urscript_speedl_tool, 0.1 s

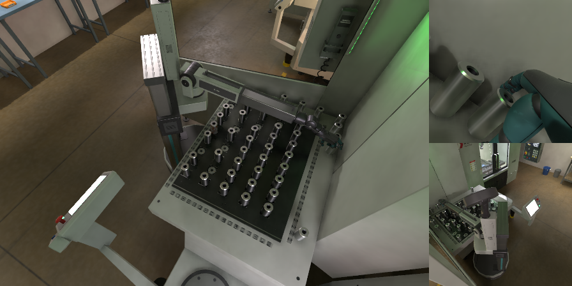R 743 1161 766, 34 92 -20, 80 -39 -45, 92, tips 15 -5 122, 24 102 119, 6 101 123, -9 31 78, -19 32 70. Base. Camera 1216, 0 83 56, 100 0 0

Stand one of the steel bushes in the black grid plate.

speedl(in_tool([0.000, 0.000, 0.000, 0.00, 0.00, 0.00]), a=5)
rq_move(94)
set_thumb([0.008, 0.120, -0.010])
set_index([-0.005, -0.055, 0.014])
set_middle([0.000, -0.063, -0.002])
set_ring([0.000, 0.000, 0.000])
set_little([0.003, -0.001, -0.013])
set_base([0.000, 0.000, 0.00])
